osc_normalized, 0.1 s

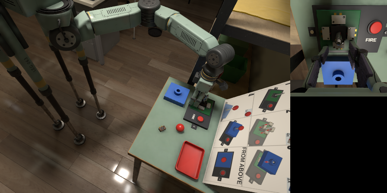R 794 162 43, 0 0 -100, 6 -100 0, 50. Base. Camera 757 -349 617, -23 55 -80, 87 49 8

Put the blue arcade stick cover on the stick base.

[-0.071, -0.006, 0.051, 0.000, 0.000, 0.000, 0.17, 0.000, 0.000, 0.000]
